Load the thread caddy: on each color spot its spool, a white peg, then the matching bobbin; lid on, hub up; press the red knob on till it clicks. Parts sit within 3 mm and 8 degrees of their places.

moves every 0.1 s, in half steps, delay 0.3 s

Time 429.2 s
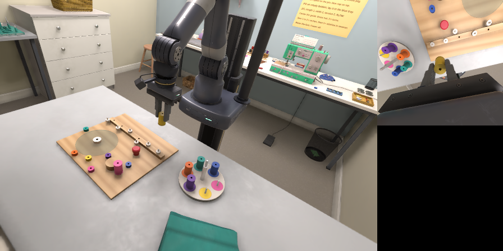C536 R497597385499600501415499553026e524483444

R573504415499472498500
R573508418499470498500
R571516419499470498500
R569526420497472499500
R565536425497474499500
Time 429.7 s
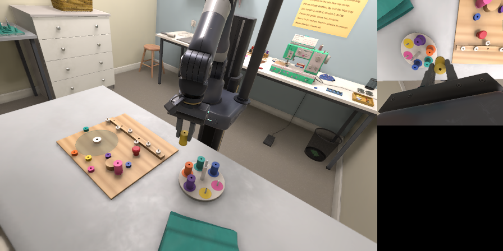C536 R517598362500600501404500527026e529488430

R557548438499478498500
R544556451500482500500
R526556471500490500500
R514550486497494499500
R504534495
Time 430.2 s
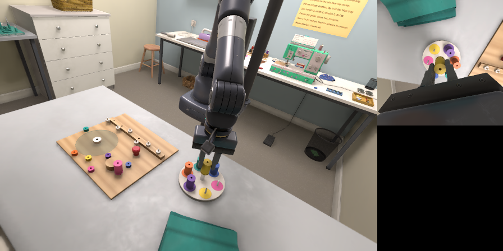C536 R531609346500600501400500508026e535499413

R501520502
R499510503500500500500
hold
hold
hold
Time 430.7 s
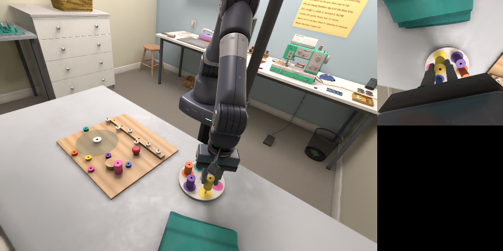C536 R533618344500600500400500505026e536504408

hold
hold
R498498504
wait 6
R499500503
R498504504
R498508504
R499508503
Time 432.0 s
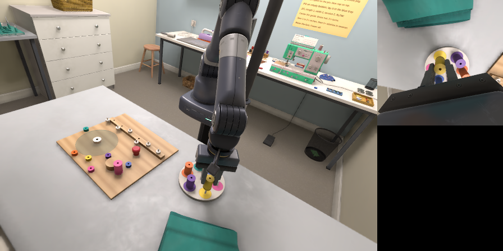C536 R533618344500600500400500505026e536504408

R499508503
R499510503
R498510501
R499510503
R499510503
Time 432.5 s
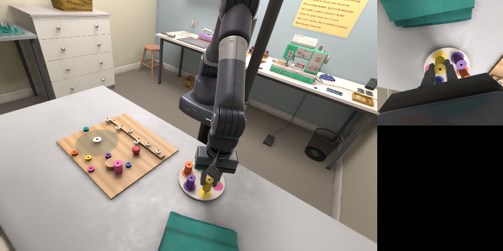C536 R533621344500600500400500505026e535505407

R499510503
R499510503
R499510503
R498508501
R498508501
